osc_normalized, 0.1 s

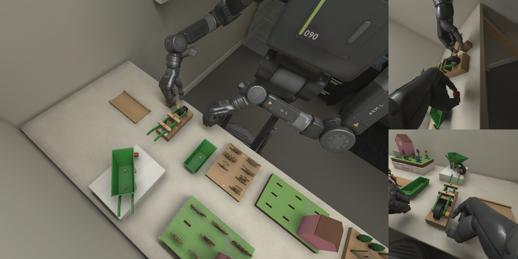R 224 -357 837, 8 49 -87, 99 -16 0, 14, tips 15 26 124, 15 68 126, 7 43 74, -10 40 66, -21 39 59. L 244 -197 821, 42 -6 -90, -38 90 -23, 5, tips 15 -30 124, 17 -57 126, 6 -44 67, -10 -41 60, -21 -41 54. Base. Camera 649 -136 1457, -47 -13 -87, -48 87 13

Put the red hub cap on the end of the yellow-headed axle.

[0.000, 0.000, 0.000, 0.000, 0.000, 0.000, 0.69, 0.000, 0.000, 0.000, 0.000, 0.000, 0.000, 0.000, 0.000, 0.000, 0.000, 0.000, 0.000, 0.000, 0.000, 0.000, -0.003, -0.013, 0.010, -0.096, 0.035, 0.045, 1.00, 0.000, 0.000, 0.000, 0.000, 0.000, 0.000, 0.000, 0.000, 0.000, 0.000, 0.000, 0.000, 0.000, 0.000, 0.000, 0.000, 0.000, 0.000]
